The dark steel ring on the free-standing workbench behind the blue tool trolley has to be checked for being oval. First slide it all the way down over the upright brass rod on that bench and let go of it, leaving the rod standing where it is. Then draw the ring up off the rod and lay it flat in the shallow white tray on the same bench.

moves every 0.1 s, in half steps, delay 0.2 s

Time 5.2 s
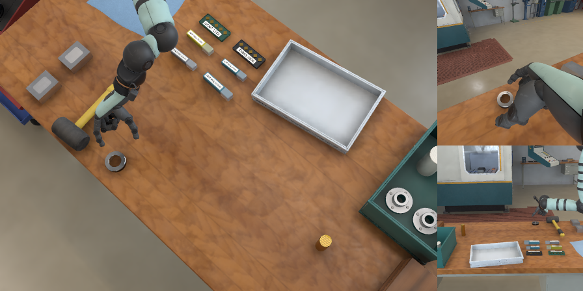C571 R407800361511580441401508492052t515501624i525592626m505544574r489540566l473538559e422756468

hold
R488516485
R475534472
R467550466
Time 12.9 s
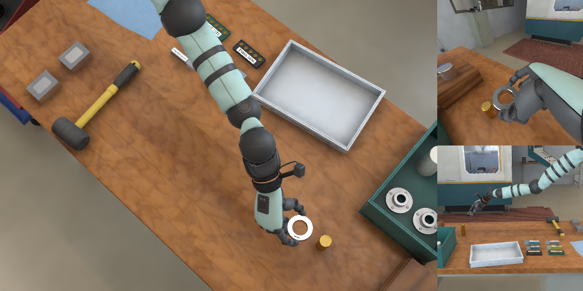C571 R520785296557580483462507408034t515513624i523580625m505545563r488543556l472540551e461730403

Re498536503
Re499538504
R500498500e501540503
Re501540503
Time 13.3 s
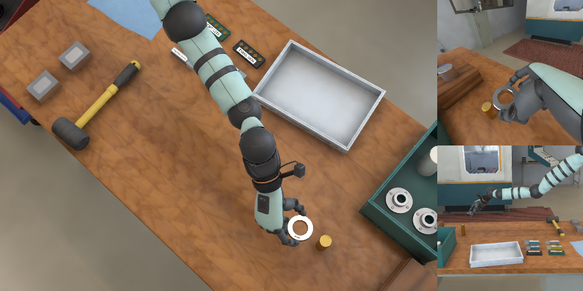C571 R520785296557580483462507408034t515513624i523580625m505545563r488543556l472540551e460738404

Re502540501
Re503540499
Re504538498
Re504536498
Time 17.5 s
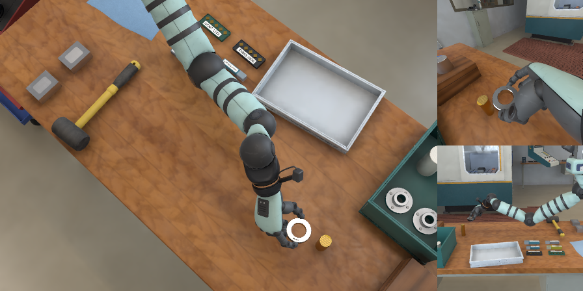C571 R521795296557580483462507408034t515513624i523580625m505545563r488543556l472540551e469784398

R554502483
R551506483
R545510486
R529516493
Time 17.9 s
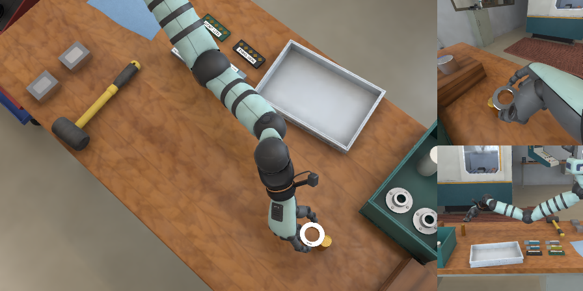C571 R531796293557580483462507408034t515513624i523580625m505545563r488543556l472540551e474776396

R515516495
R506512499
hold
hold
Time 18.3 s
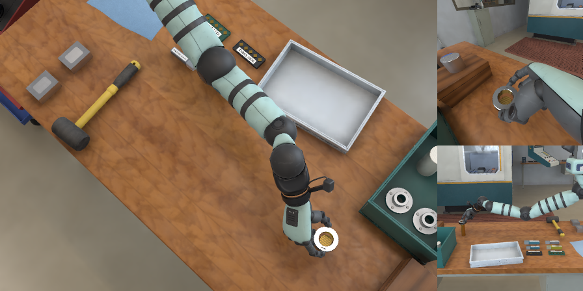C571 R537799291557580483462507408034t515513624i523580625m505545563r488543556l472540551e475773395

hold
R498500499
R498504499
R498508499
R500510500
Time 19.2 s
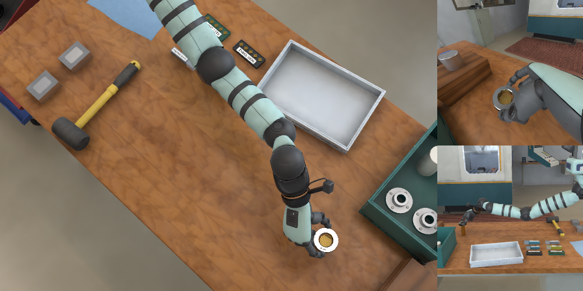C571 R537802291557580483462507408034t515513624i523580625m505545563r488543556l472540551e475774396

R501506498
hold
hold
hold
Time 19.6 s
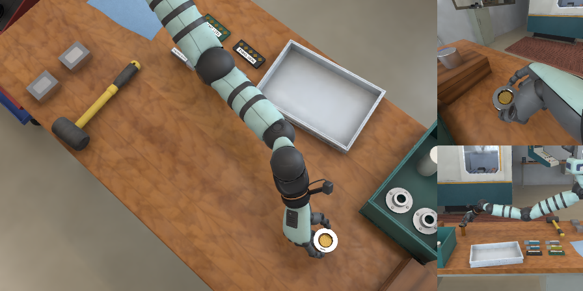C571 R537804291557580483462507408034t515513624i523580625m505545563r488543556l472540551e475774396

hold
R500512500
R500528500
R499542502
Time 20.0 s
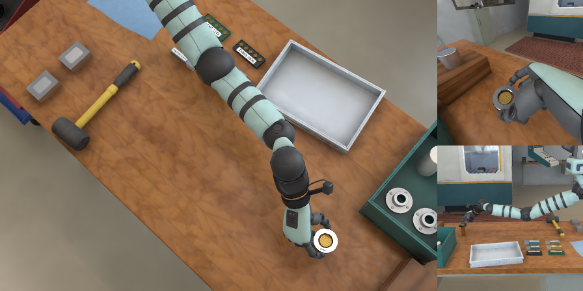C571 R537805291557580483462507408034t515513624i523580625m505545563r488543556l472540551e475775396

R500544500
R501548498
R500550500
R498544499
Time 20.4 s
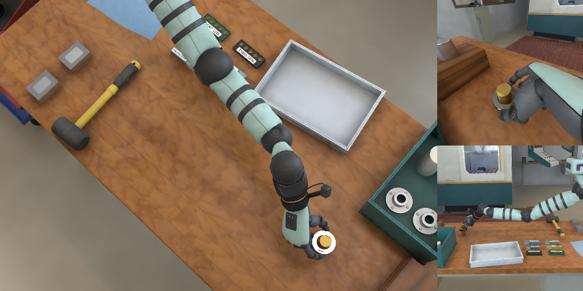C571 R537815291557580483462507408034t515513624i523580625m505545563r488543556l472540551e474777396

R500536500
R501522498
R500514500
R500506500
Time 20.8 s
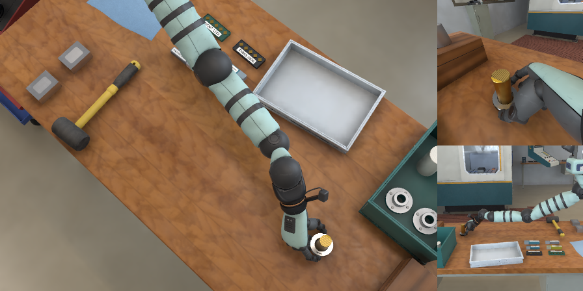C571 R537823291557580483462507408034t515513624i523580625m505545563r488543556l472540551e473777396

R500502500
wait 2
R500502500t502515498i499485498
Rt499500500i500499500
Rt500499500i500501500
hold
Rt501500500i500501500
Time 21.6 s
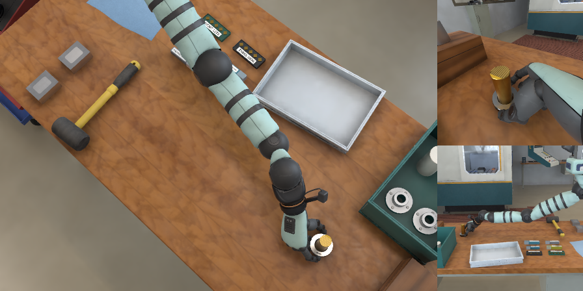C571 R537824291558580483462507408038t515510624i524581626m505545563r488543556l472540551e473777396

hold
Rt500496500i500504500m500500501
Rt500491500i501509500m500499505r500498505l500499504
Rt499490500i501511500m500498507r500499505
Ri501507500m500499507r500499505l500499505
Ri500502500m500500506r500499505l500499504
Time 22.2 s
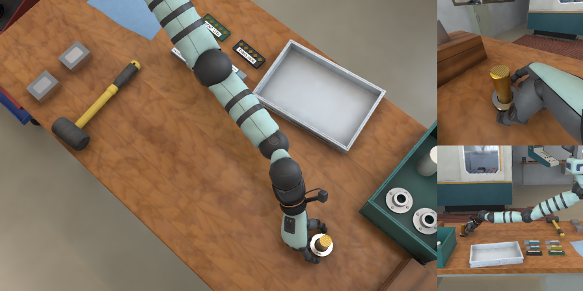C571 R537824291557580483462507408049t515503624i524590626m505544567r488542559l473539554e473777396

Rr500499505l500499504
Rt500501500m500500503r500499504
hold
hold
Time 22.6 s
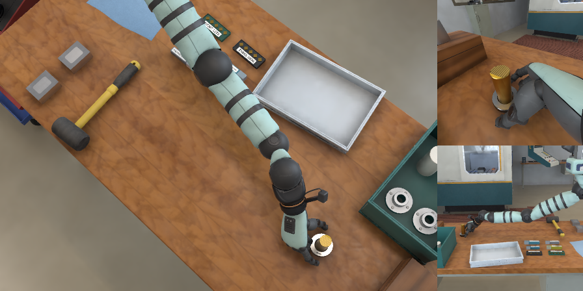C571 R537824291557580483462507408053t515500624i525593626m505543574r489540566l473538559e473777396

Rt500503500i500497500
Rt500506500i499493500
Rt500509500i499490500
Rt500510500i499489500
Rt500511500i499490500
Rt500503500i500496500
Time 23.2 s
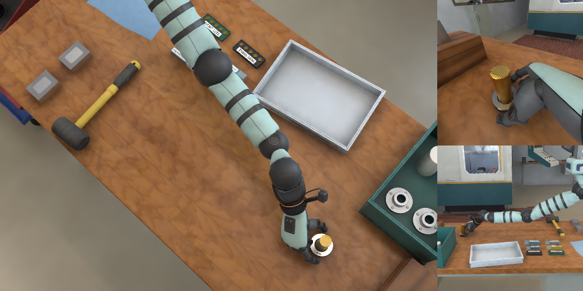C571 R537824291557580483462507408041t515508624i524584626m505543574r489540566l473538559e473777396

Rt501514499i499485498m500500497r500500498l500500498
Rt502526496i498474494r500500497
Rt502532494i497469492m500500497l500500497
Rt503534492i497467490m500500497r500500497
Rt504534492m500500497r500500497l500500498
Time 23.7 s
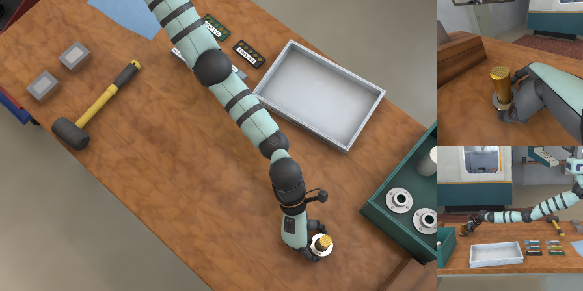C571 R537824291558580483462507408034t514512625i523579626m505543571r489540563l473538557e473777396

Ri497467490m500500497l500500498
Rm500500497r500500497l500500498
hold
Rt504532492i497468491m500500497r500501497l500501498
Rt505530493i498470492m500500497l500501498
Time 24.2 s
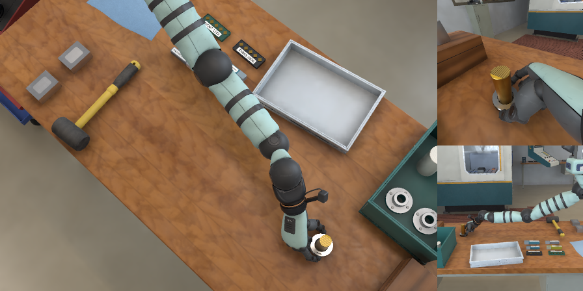C571 R537824291558580483462507408033t514513624i523579626m505543567r489540559l473538554e473777396

Rt505529494i498471493r500501498l500501498
Rt505528494i498472493m500501498r500501499
R500500500t504527495i498473494r500501499l500501499
R500494500t504526495m500501499r500501499e500492500
R500482500e500482500
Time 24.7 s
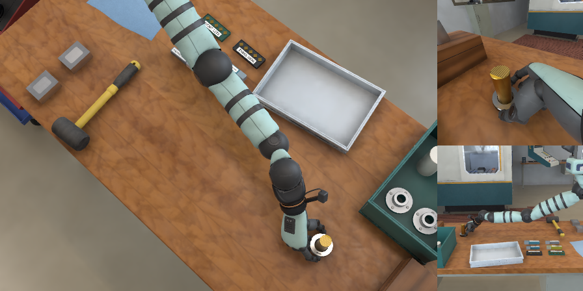C571 R537824291558580483462507408034t514513624i523579626m505544563r488542556l472539552e473777396

R501466498e500468500
R501454498e500462500
R501446498e500460500
R500448500e499462502
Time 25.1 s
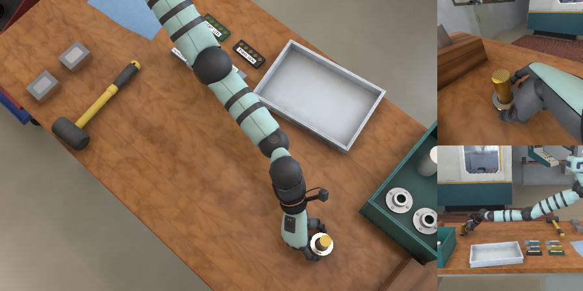C571 R537819291557580483462507408034t514513624i523580626m505545563r488543556l472540551e473771396

R500454500e499462502
R500460500e500462500
R500462500e500462500
R501460498e500460500
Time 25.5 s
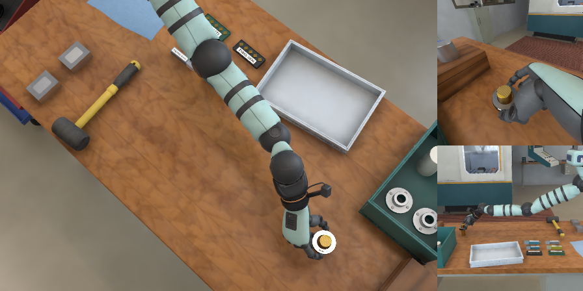C571 R537808291557580483462507408034t514513624i523580626m505545563r488543556l472540551e473763396

R501462498e500460500
R500460500e500462500
R500460500e499462502
R500460500e500462500
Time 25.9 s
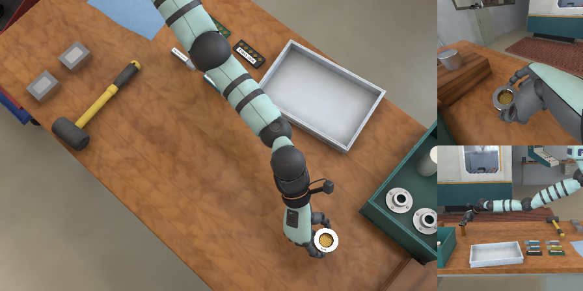C571 R537800291557580483462507408034t514513624i523580626m505545563r488543556l472540551e473754396

R500460500e500462500
R500460500e500460500
R500460500e500460500
R501462498e500460500
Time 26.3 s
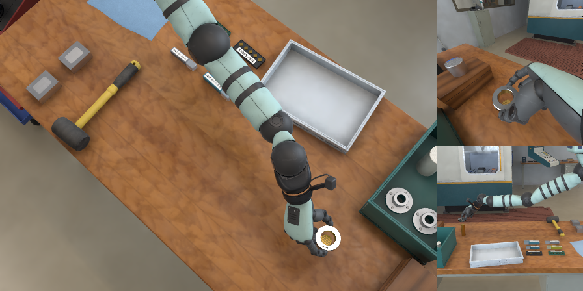C571 R537791291557580483462507408034t514513624i523580626m505545563r488543556l472540551e473745396

R499470497e498462499
R498480499e498470499
hold
hold
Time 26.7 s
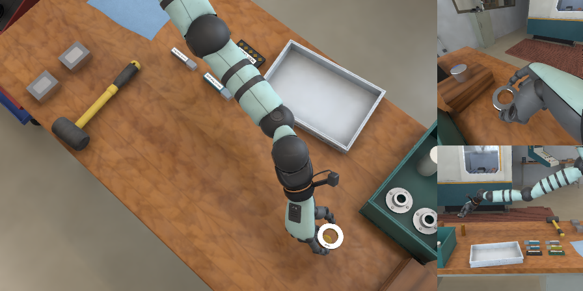C571 R537784291557580483462507408034t514513624i523580626m505545563r488543556l472540551e473737396

hold
hold
hold
R502498525t506526496
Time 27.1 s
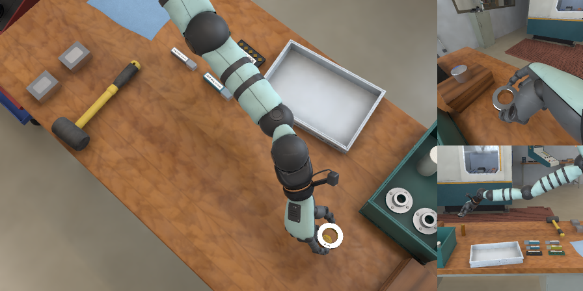C571 R537784291557580483462507408034t514513624i523580626m505545563r488543556l472540551e473737396

R503498554500498500500
R502504585500494500500
R501500594500492500500
R503500602500490500500t504530494i498472493
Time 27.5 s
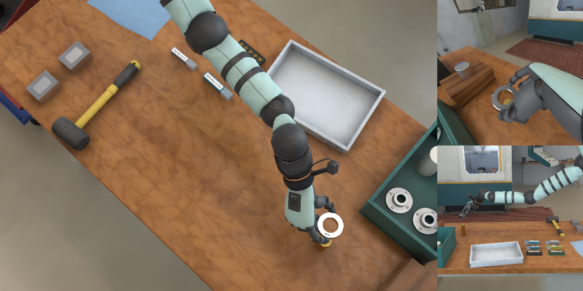C571 R537784302558580484464507407035t516512625i523579626m505545563r488543556l472540551e471749405

R504498603500490500500t504532493i498470492
R503500605500490500500t504533492
R505500606501488498500i497469491
R503506605500486500500
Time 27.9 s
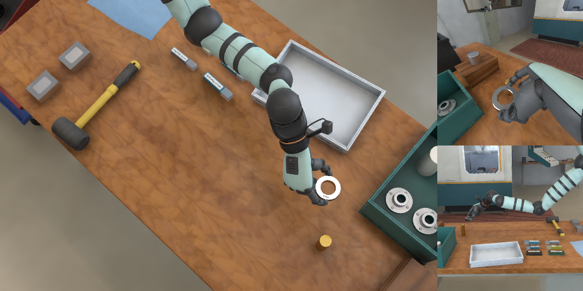C571 R538784325559580488471507405034t515512625i523579626m505545563r488543556l472540551e468763420

R504510603500486500500t505531493i497470492
R504514603502486501500t505530494i497471493
R503520602502486501500t505528494i497473493
R504526600500486500500t505526495i497474494
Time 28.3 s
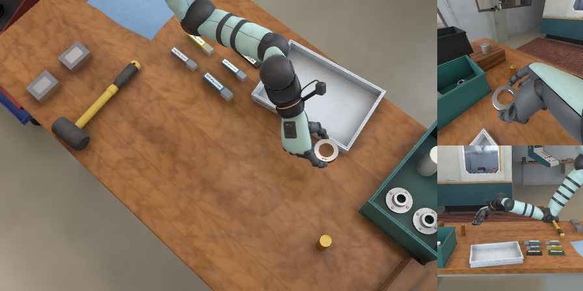C571 R539786348560580494480507402034t514513624i523579626m505545563r488543556l472540551e463772433

R504532600500488500500t505525495i498475494
R503536598500488500500t505524496i498476495
R504542596502488501500
R502548592502488501500t504525495
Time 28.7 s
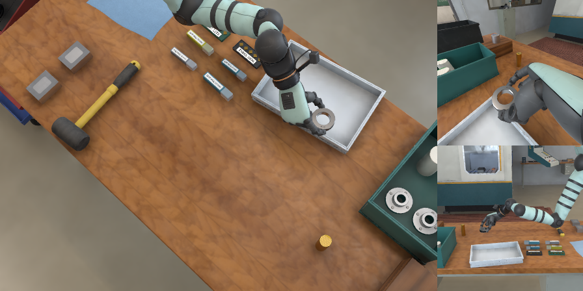C571 R540793370560580499490507401035t515512624i523579626m505545563r488543556l472540551e455779446

R503550590500488500500t504526495i498475494
R501552589500490500500t504527495i498474494
R503548583501492498500t504530494i498471492
R502540566501494498500i497470492
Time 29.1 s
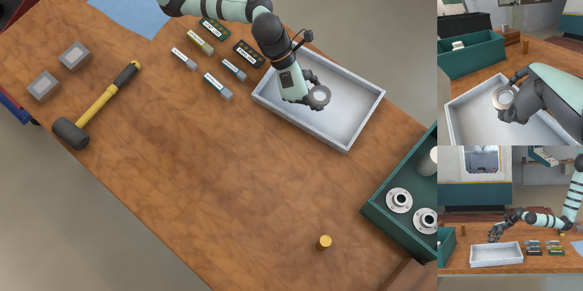C571 R540804391560580504498507400035t515512624i523579626m505545563r488543556l472540551e445783455

R500530550
R501514527500498500500i497471492
R502504508
hold
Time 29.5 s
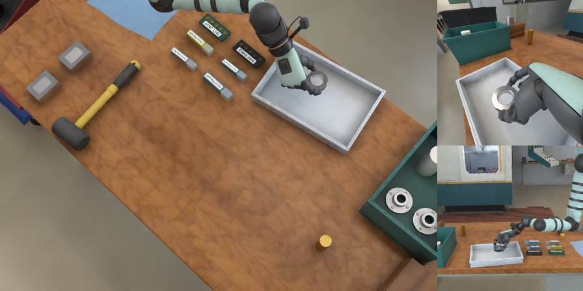C571 R541811402560580506501507400034t515512624i523579626m505545563r488543556l472540551e439784459

Rt505529494i498472493
R500502500
R500518500
R500536500
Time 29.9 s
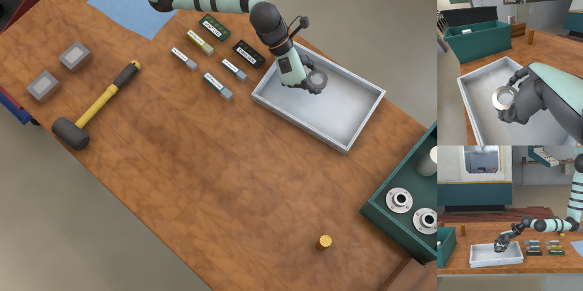C571 R541811402560580506501507400034t515512624i523579626m505545563r488543556l472540551e439784459

R498544499
R500542500t504528494i497473493
R500534500
R500522500
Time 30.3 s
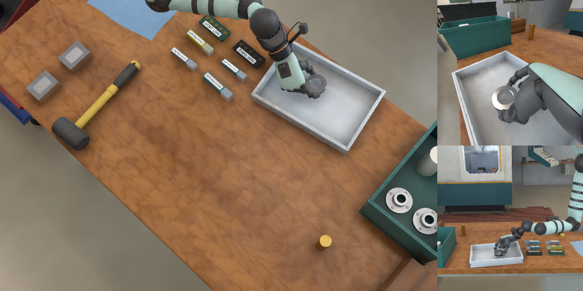C571 R541820402560580506501507400034t515512624i523579626m505545563r488543556l472540551e436785460

R500510500
hold
hold
R500498500
hold
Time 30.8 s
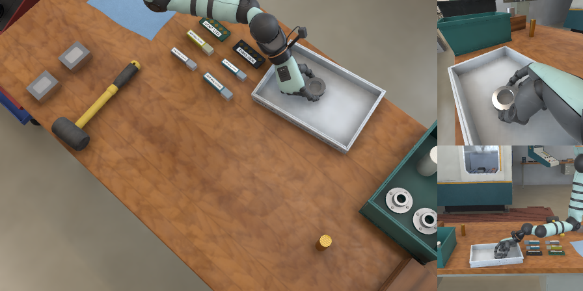C571 R541823402560580506501507400034t515512624i523579626m505545563r488543556l472540551e435785460

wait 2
R500500500t503517498i499484497
Rt501503500i500497500
Rt500499500i500501500
hold
Rt500499500
Ri500501500
Rt500496500i500504500
Rt501493500i501508500m500499505r500498504l500499503
Rt501492500i501509500m500499506r500497506l500499504
Rt500494500i500507500m500500506r500497507l500499504
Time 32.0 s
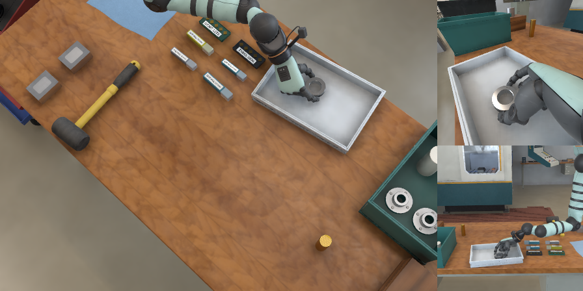C571 R540823402560580506501507400041t515508624i524584626m505545563r488543556l472540551e435785460

Rm500500506r500499506l500499504
Rm500500505l500499504
R500492500m500500504r500501503
R500474500m500500502
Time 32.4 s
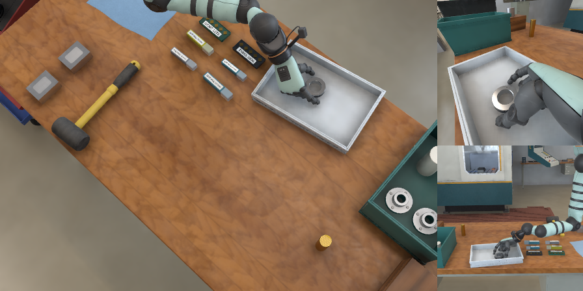C571 R540823402560580506501507400052t515500624i525592626m505544571r489539564l473538557e435785460

R503450499l500500501
R506422499
R510406495
R521400490
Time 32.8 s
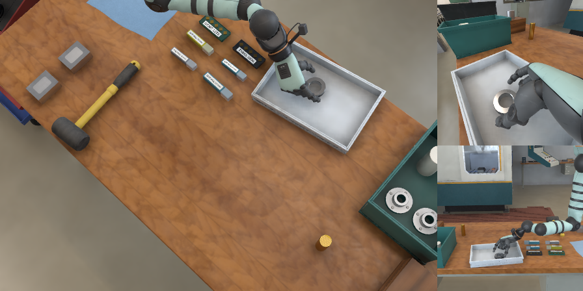C571 R541815402560580506501507400052t515500624i525592626m505544574r489540566l473538559e438785459

R528408487
R529424488
R523448491
R513476494
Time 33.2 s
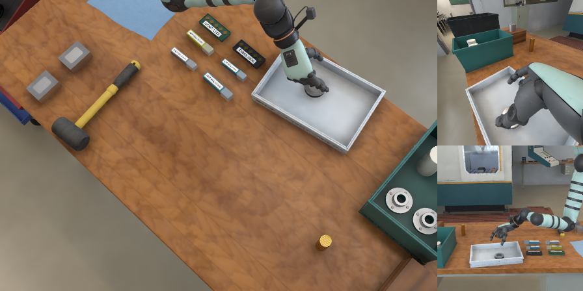C571 R545794400560579506501507400052t515500624i525592626m505544574r489540566l473538559e455780456

hold
hold
hold
hold
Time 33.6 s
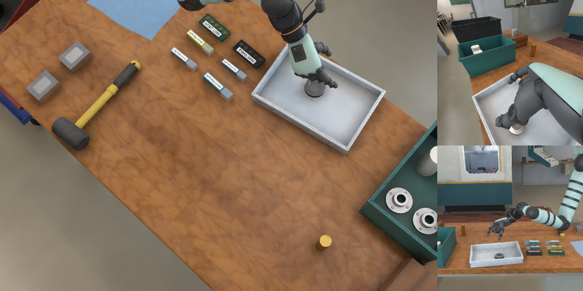C571 R547790399560580506501507400052t515500624i525592626m505544574r489540566l473538559e459778455

hold
hold
hold
hold
